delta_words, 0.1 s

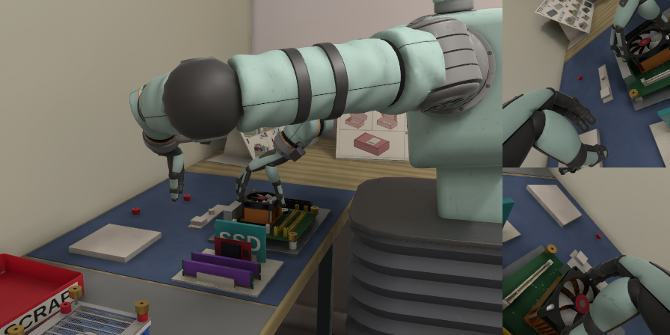R 19 377 1081, -1 100 1, -92 -1 38, 80, tips 13 -7 104, 20 86 106, 5 86 105. L -142 319 961, 0 100 0, 6 0 -100, 28, tips 13 -19 105, 20 -60 106, 6 -59 105. Base. Camera 449, 0 27 96, 100 0 0

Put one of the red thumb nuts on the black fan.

R up 6 open 1t500500500i500500500m500500500 L right 0 open 1t500501500i500500500m500500500 B500500500
